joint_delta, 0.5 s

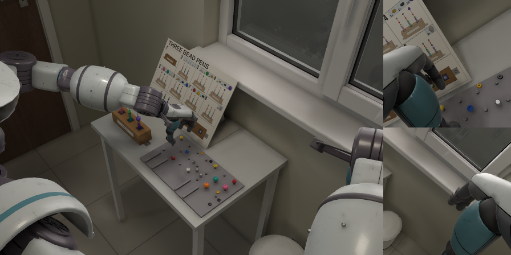R joints 63 103 -20 109 95 -65 16, 594 -582 1176, -1 0 -100, 100 0 -1, 119, tips 21 -14 152, 30 130 154, 6 130 155. L joints 101 40 -90 104 37 -65 69, 786 73 818, 4 0 -100, -99 12 -4, 40, tips 22 -15 150, 22 -97 145, 9 -55 92. Torso joints 416. Base. Camera -16 -640 1823, 57 47 -67, 64 -77 0

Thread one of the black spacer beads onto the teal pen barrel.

R502501498500501502500500 L472366488397439469577475t503482484i504518490m500500500 B500500500
